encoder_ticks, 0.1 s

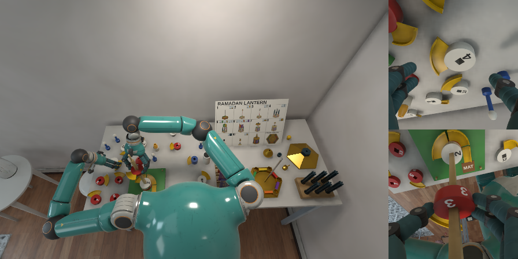R joints 132 3 -59 70 118 -96 -156, 263 238 244, -41 9 -91, -23 -97 1, 49, tips 0 -33 145, 12 33 146, -12 33 147. L joints -1 71 38 118 -93 81 72, 406 446 66, 35 -24 -91, 57 82 0, 101, tips 0 60 145, 12 -58 147, -12 -58 147. Torso joints 372. Base. Camera -141 -16 1112, 57 -2 -82, -6 -100 -1
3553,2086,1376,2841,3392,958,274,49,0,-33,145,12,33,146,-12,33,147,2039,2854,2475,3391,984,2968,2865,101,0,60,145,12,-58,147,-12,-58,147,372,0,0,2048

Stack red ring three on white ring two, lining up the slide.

3482,2078,1338,2883,3342,1002,271,34,0,-12,139,12,15,142,-12,14,143,2044,2847,2463,3388,976,2969,2861,101,0,59,145,12,-59,147,-12,-59,147,378,0,0,2048
